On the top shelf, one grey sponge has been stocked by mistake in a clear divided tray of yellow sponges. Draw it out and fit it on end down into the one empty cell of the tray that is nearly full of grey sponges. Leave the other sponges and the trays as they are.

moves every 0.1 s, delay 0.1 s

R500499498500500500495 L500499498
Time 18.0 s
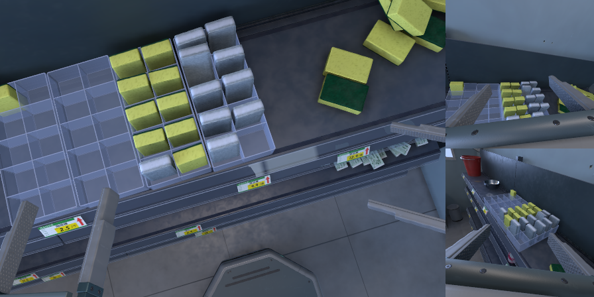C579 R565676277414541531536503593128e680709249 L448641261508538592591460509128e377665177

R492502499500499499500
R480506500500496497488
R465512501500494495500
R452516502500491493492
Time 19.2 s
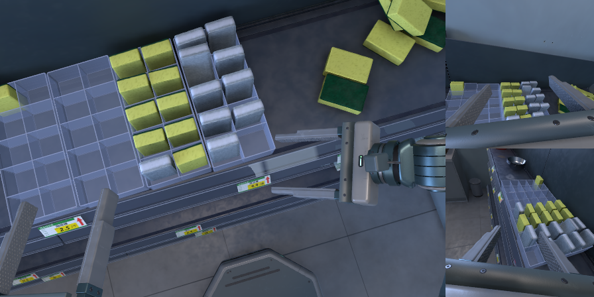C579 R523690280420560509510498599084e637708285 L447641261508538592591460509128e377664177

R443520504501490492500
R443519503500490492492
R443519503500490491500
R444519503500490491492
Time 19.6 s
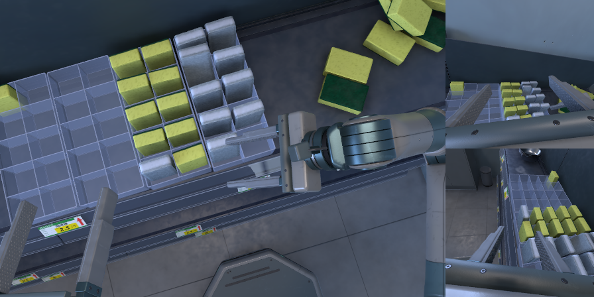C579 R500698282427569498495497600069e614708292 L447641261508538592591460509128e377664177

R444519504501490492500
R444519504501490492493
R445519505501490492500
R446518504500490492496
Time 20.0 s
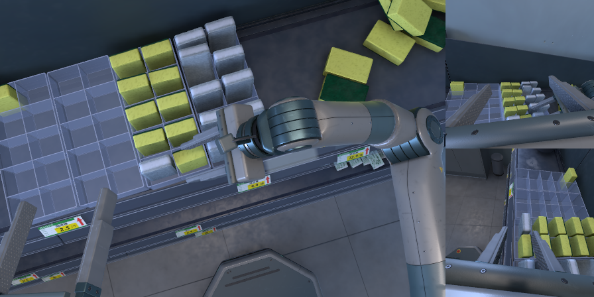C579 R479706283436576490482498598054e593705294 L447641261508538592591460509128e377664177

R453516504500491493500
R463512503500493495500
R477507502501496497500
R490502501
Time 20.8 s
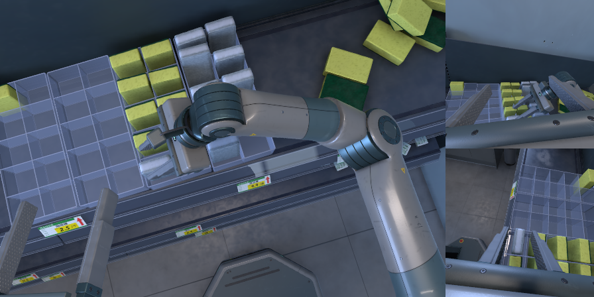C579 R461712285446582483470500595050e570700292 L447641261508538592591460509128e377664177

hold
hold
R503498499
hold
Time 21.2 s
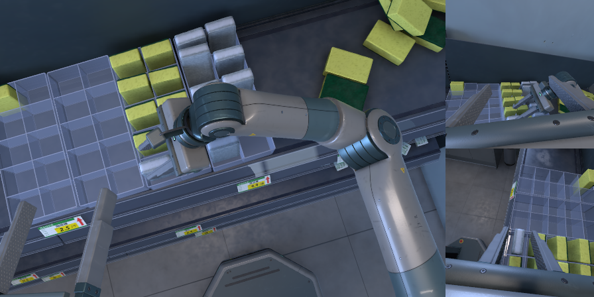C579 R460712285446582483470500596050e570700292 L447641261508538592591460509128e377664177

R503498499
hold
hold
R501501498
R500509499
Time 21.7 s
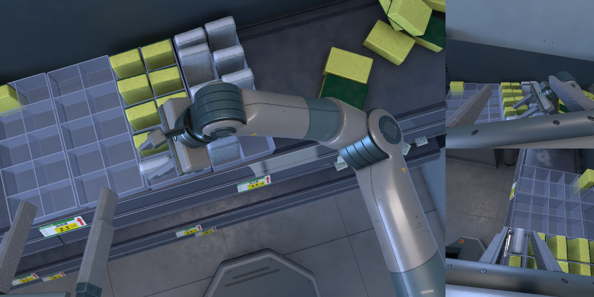C579 R461712285445582483471500596050e570700292 L447641261508538592591460509128e377664177

R498519499
R497528500
R497532499e498526496
R499534499e501527496
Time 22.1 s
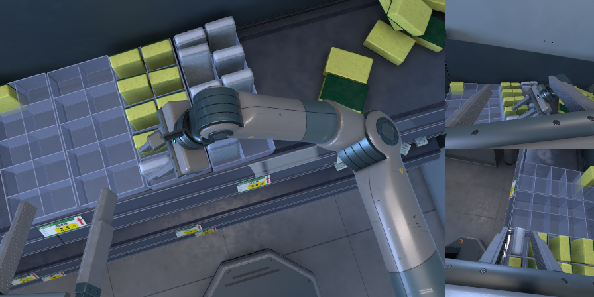C579 R460716284446582483470500596050e571704292 L447641261508538592591460509128e377664177

R500532498500499501497
R501528499500499500497
R502523499500500500500
R502513499
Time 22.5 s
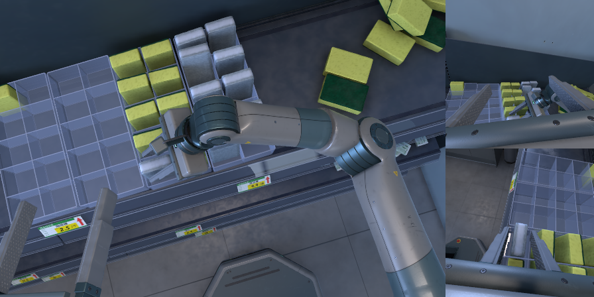C579 R459729285445582483470500595047e572712290 L447641261508538592591460509128e377664177

R502506499
hold
R501499499500500500497
hold
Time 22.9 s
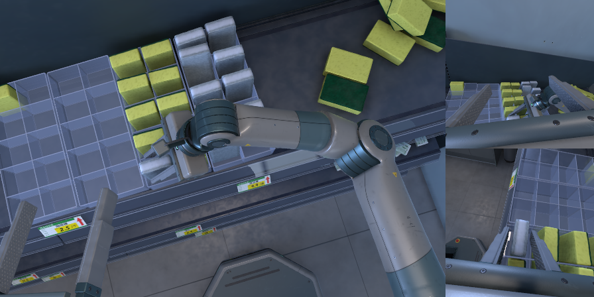C579 R459733285445582483470500595047e572715290 L447641261508538592591460509128e377664177

R501498499500500500497
hold
R502499499500500500497
R502499499
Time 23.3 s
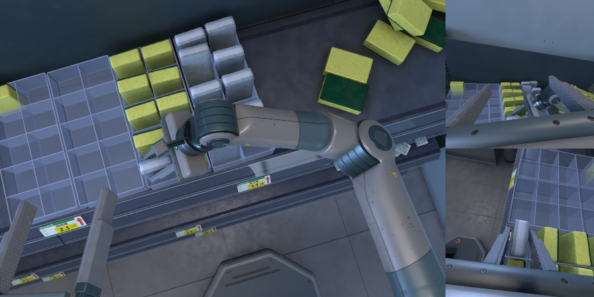C579 R459733285445582483470500595041e572715290 L447641261508538592591460509128e377664177

R502499499500500500497
hold
R502499499500500500497
hold
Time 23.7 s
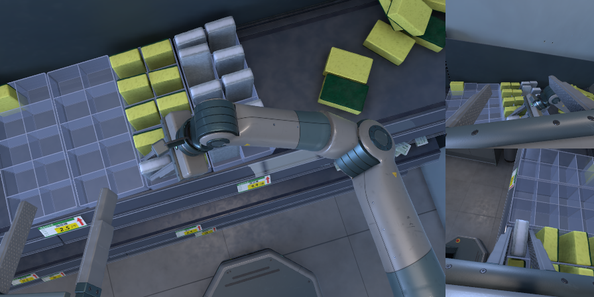C579 R459733285446582483470500595035e572715290 L447641261508538592591460509128e377664177

R502499499500500501497
hold
R501499499500500500497
hold
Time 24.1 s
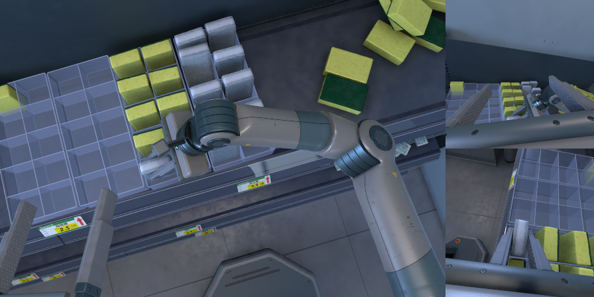C579 R459733285445582483470500595029e573715290 L447641261508538592591460509128e377664177

R501499499500500500497
hold
hold
R502498499500500500497
hold
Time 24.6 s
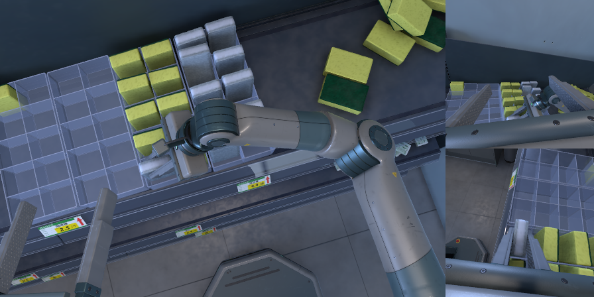C579 R459733285445582483470500595026e572715290 L447641261508538592591460509128e377664177

hold
hold
R501487499
R502472499
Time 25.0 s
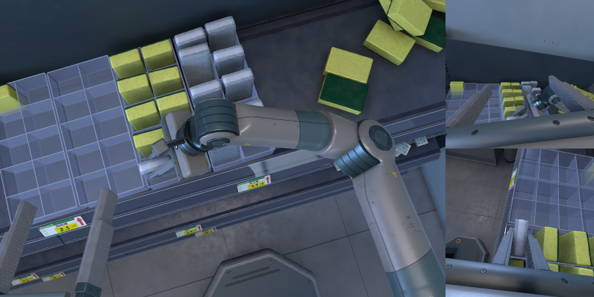C579 R459733285446582483470500595025e572715290 L447641261508538592591460509128e377664177

R502455499
R502445499
R501439498
R502437499
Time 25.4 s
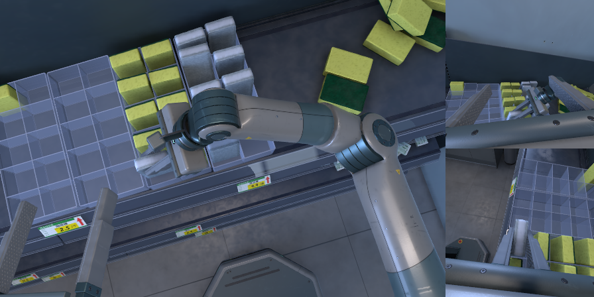C579 R459717285445582483470500595025e570706291 L447641261508538592591460509128e377664177

R506438500
R513441502
R528454506
R544469511e526489505
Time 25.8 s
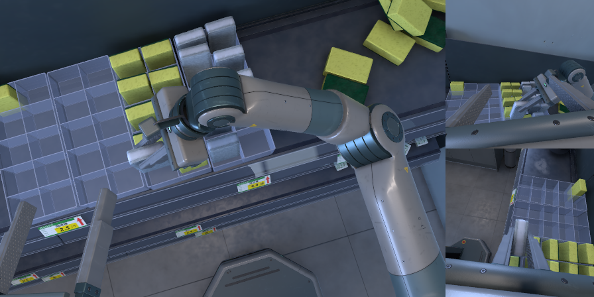C579 R460699285446582483470500595025e568691292 L447641261508538592591460509128e377664177

R556484514 Le500502500
R561493516
R562497516
R561501515
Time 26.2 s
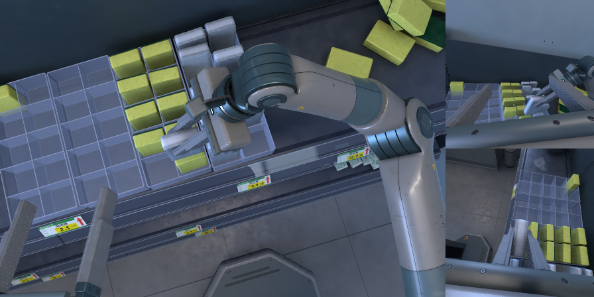C579 R480690291445582483471500596025e580688294 L447641261508538592591460509128e378664177

R560500515e546512502
R560500516e547511499
R560504516e553503497
R556510514e553502495
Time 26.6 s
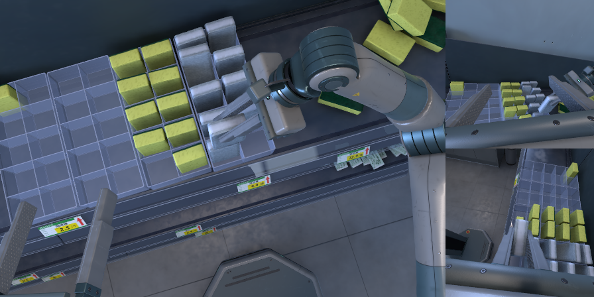C579 R498691296445582483470500596025e598692295 L447641261508538592591460509128e377665176

R542516510
R525520505
R510515501
hold
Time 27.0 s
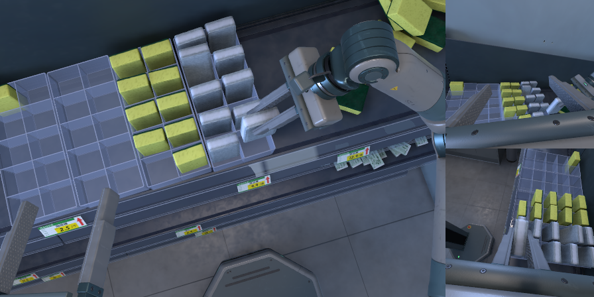C579 R514697300445582483470500595025e613694293 L448641261508538592591460509128e377665176

hold
hold
hold
hold
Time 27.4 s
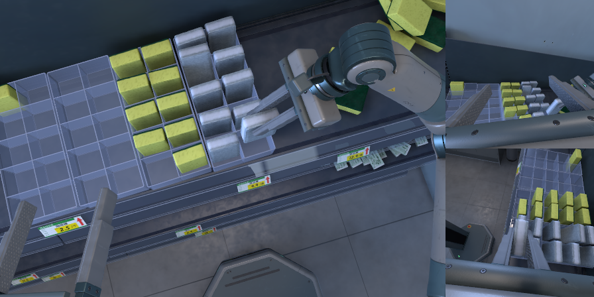C579 R514698300445582483470500595025e615696293 L447641261508538592591460509128e377665176

hold
R502508500
R502519500
R502530500
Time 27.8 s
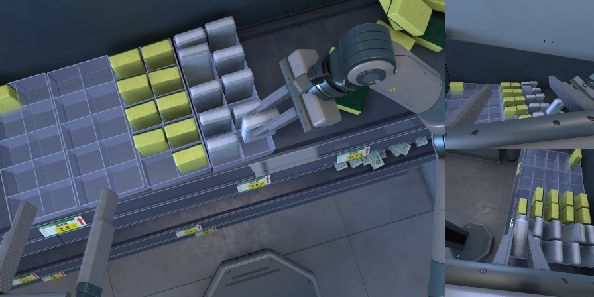C579 R514699300445582483470500595025e615696293 L447641261508538592591460509128e377665176

R502536499
R501536499
R501534498
R501531499
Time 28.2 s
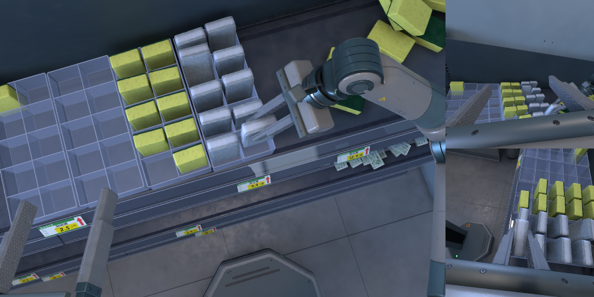C579 R514712301445582483470500595025e617704292 L447641261508538592591460509128e377665176

R501530499
R501533499
R501536499
R502535499
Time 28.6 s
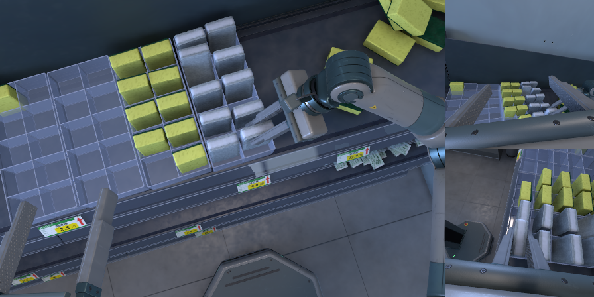C579 R514722301445582483470500595025e620711290 L447641261508538592591460509128e377665176

R502529499
R502517499
hold
hold
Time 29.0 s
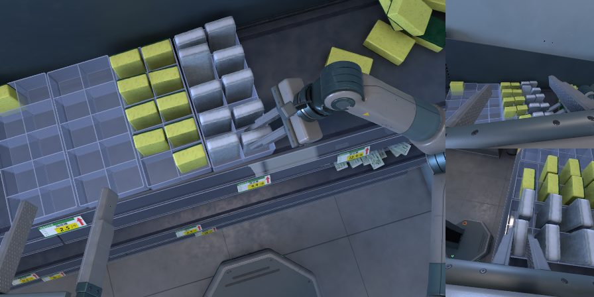C579 R514733301445582483470500595025e622718288 L447641261508538592591460509128e377665176

hold
R501499499500500500517
hold
R501499499
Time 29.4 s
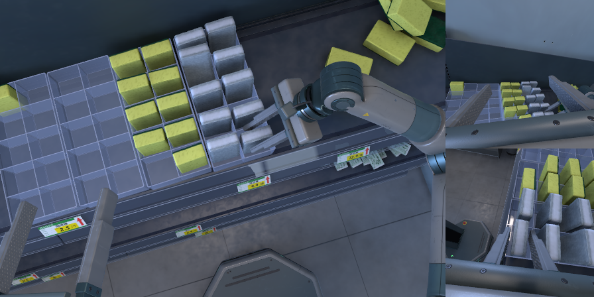C579 R514733301445582483470500595042e622718288 L447641261508538592591460509128e377665176

hold
R501497499
R504485500
R508470500501500500505
R513454499
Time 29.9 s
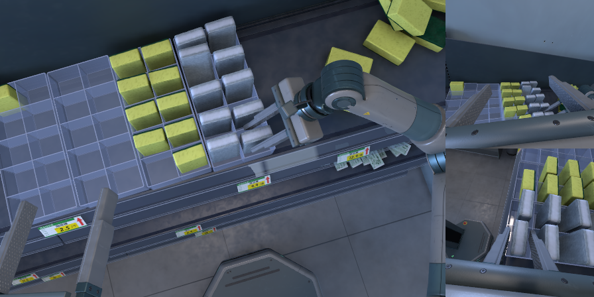C579 R515730301445582483470500595044e622717288 L447641261508538592591460509128e377665176

R519445494500500500516
R525443487
R530447480500500500507
R528458479
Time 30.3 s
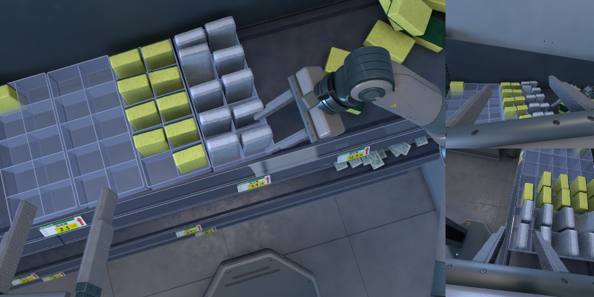C579 R521712299445582483471500596070e624707290 L447641261508538592591460509128e377665176

R522468482
R513482489
R506491494
hold
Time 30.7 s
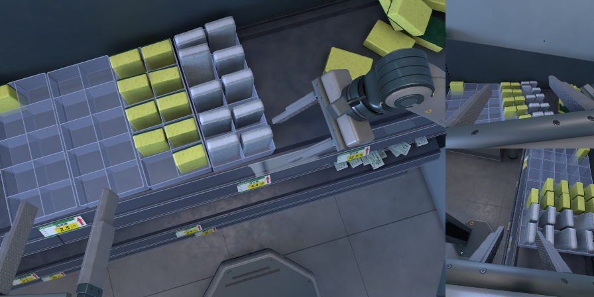C579 R528702293445582484471499596070e629700289 L447641261508538592591460509128e377665176

hold
hold
hold
hold
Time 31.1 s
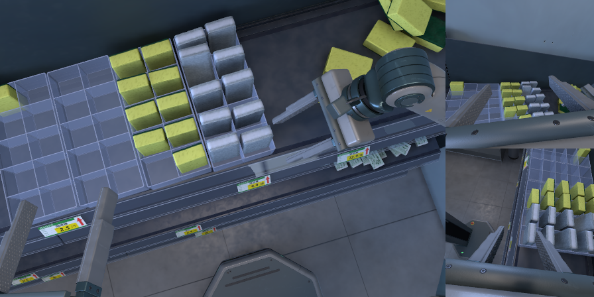C579 R528702293445582483470500596070e629700289 L447641261508538592591460509128e377665177

hold
hold
hold
hold
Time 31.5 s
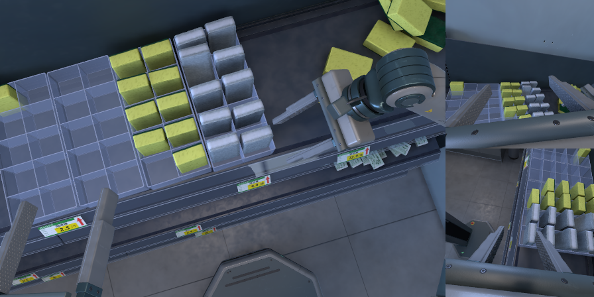C579 R528702293445582483470500596070e629700289 L447641261508538592591460509128e377665176

hold
hold
hold
hold
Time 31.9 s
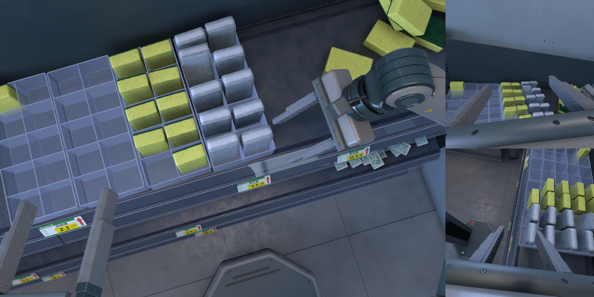C579 R528702293445582483470500596070e629700289 L447641261508538592591460509128e377665176

done
